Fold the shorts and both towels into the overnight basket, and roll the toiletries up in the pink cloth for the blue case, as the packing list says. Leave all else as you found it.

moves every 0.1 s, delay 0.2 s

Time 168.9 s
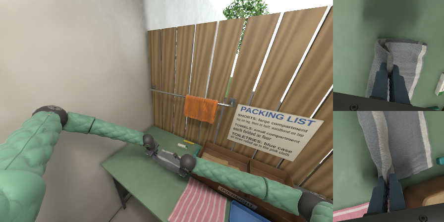C527 R531684379497591542553466578005e645629299 L481684413520594529553465578005e370564358

R490514483 L491513483501500500500
R491512484501500499500 L491513483
R492512484 L491512484501500499500
R492511485 L492510485
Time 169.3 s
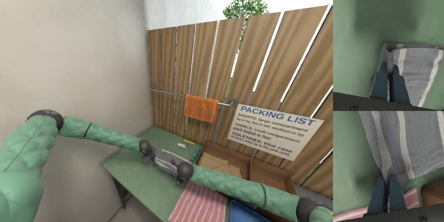C527 R527690372498590543553465577005e643634297 L476690406520593529553464577005e366568355

R493510487 L493509486e500506499
R493509487 L493509487
R495507489 L494507489
R497504493 L497504493
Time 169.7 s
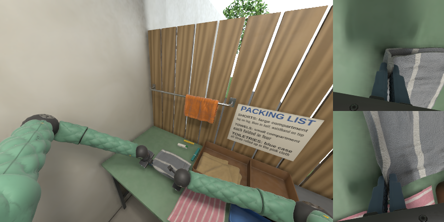C527 R523696366498590544552464577005e641638295 L473696400521593530552463577005e363572352

L500500497501500500500
hold
R501499499501500500500
hold
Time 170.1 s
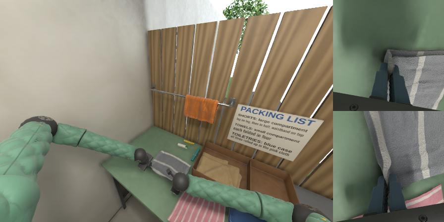C527 R521698364498590544552464577005e639640294 L471698398521593530552463577005e362573350

hold
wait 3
R501499498
hold
hold
